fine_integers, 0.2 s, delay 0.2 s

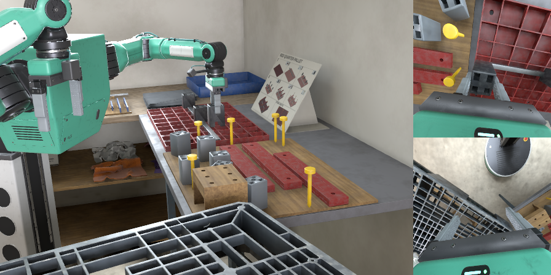R 326 -384 338, 0 0 -100, 0 100 0, 110. L 388 499 138, -1 -1 -100, -50 87 0, 47. Base. Camera 888 -1210 576, -29 91 -29, 96 29 -4
32638,-38448,33762,-11,-31401,19,11000,38752,49886,13782,8108,-30254,50,4706,0,0,0

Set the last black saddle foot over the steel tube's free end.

32695,-38471,33733,-11,-31405,14,11000,38622,50122,10507,8105,-30242,51,3731,1,-2,5
